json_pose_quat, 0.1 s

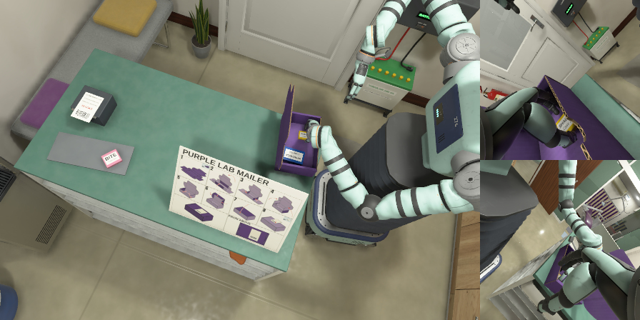R 332 -171 1062, 7 0 -100, 13 99 1, 67, tips 13 0 105, 18 79 105, 4 79 105. L 449 -32 906, 14 0 -99, 2 100 0, 45, tips 12 -13 104, 18 -73 105, 4 -68 105. Base. Camera 716 626 2101, -1 -39 -92, -99 -15 8
{"right": {"position": [0.332, -0.171, 1.062], "rotation": [0.035, 0.066, 0.997, 0.001], "gripper": 0.067, "thumb": [0.013, 0.000, 0.105], "index": [0.018, 0.079, 0.105], "middle": [0.004, 0.079, 0.105]}, "left": {"position": [0.449, -0.032, 0.906], "rotation": [0.071, 0.008, 0.997, 0.001], "gripper": 0.045, "thumb": [0.012, -0.013, 0.104], "index": [0.018, -0.073, 0.105], "middle": [0.004, -0.068, 0.105]}, "base": [0.000, 0.000, 0.000]}

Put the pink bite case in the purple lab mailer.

{"right": {"position": [0.332, -0.171, 1.063]}, "left": {"position": [0.449, -0.032, 0.939], "rotation": [0.070, 0.008, 0.997, 0.001], "gripper": 0.050, "thumb": [0.012, -0.008, 0.104], "index": [0.018, -0.071, 0.105], "middle": [0.004, -0.071, 0.105]}}
